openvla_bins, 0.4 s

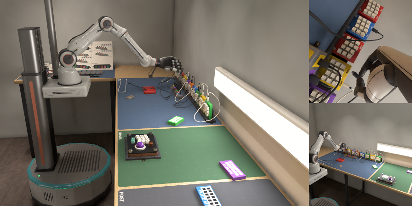R 218 -250 2149, 86 35 -37, 47 -28 84, 0, tips 24 54 155, 26 80 157, 9 65 88, -14 61 79, -32 59 72. Base. Camera 659, 1 -94 -35

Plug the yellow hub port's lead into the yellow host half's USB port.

125 113 126 158 122 142 0 128 128 128 128 127 128 128 128 128 128 128 128 128 128 128 128 128 128
